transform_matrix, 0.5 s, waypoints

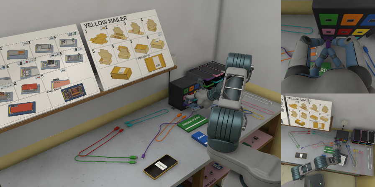R 525 -478 59, 72 -22 -65, -65 -53 -54, 21, tips 0 -30 158, 30 0 157, 0 9 153, -10 0 155. Base. Camera 37 814 854, 48 -74 -47, -85 -53 -1
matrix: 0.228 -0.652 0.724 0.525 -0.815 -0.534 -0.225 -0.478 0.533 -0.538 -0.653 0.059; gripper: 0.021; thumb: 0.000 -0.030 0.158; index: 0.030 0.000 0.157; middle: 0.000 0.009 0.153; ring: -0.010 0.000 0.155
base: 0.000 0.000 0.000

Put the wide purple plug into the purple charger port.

matrix: 0.246 -0.670 0.701 0.530 -0.818 -0.531 -0.221 -0.481 0.520 -0.519 -0.678 0.058; gripper: 0.006; middle: 0.000 0.000 0.147; ring: -0.001 0.000 0.150
base: 0.000 0.000 -0.001
